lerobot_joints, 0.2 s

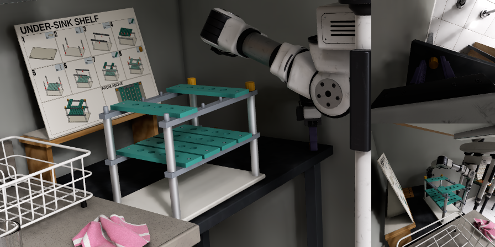R joints 4 110 112 108 76 63 45, 530 -380 876, 0 -1 -100, -51 86 -1, 36. Torso joints 661. Base. Camera -320 1098 1406, 65 -72 -25, -75 -65 -9
{"j1.pos": 3.7, "j2.pos": 110.1, "j3.pos": 112.3, "j4.pos": 108.3, "j5.pos": 76.2, "j6.pos": 63.0, "j7.pos": 44.9, "grip.pos": 32, "t1.pos": 661.2, "forward.pos": 0.0, "left.pos": 0.0, "turn_left.pos": 0.0}

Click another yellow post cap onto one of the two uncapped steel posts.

{"j1.pos": 3.6, "j2.pos": 110.2, "j3.pos": 112.3, "j4.pos": 108.4, "j5.pos": 76.2, "j6.pos": 63.0, "j7.pos": 44.9, "grip.pos": 0, "t1.pos": 661.2, "forward.pos": 0.0, "left.pos": 0.0, "turn_left.pos": 0.0}
